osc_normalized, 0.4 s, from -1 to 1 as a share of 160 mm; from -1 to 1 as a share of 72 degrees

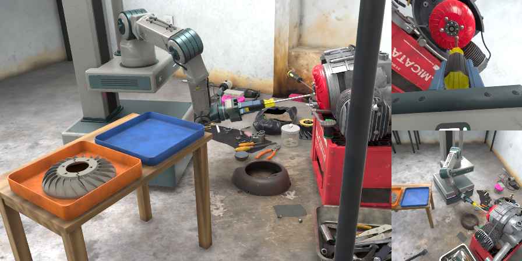R 568 -73 352, 97 13 18, -6 -63 77, 31. Base. Camera 746 -1589 952, -25 87 -42, 97 25 -6

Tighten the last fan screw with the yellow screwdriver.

[0.000, 0.022, -0.006, 0.602, 0.077, 0.115, 0.62, 0.000, 0.000, 0.000]
